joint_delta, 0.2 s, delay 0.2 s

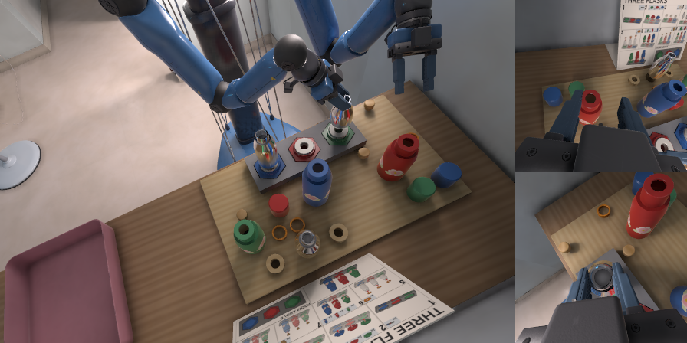R joints -45 21 118 12 -102 -13, 425 192 211, 27 55 -79, 90 -43 0, 32. L joints 27 19 135 41 -107 -21, 536 288 308, 75 -33 -57, -40 -92 0, 51. Torso joints 635. Base. Camera 824 -145 829, -45 5 -89, 40 90 -15

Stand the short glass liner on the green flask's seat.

R503475486506537495497 B500500500
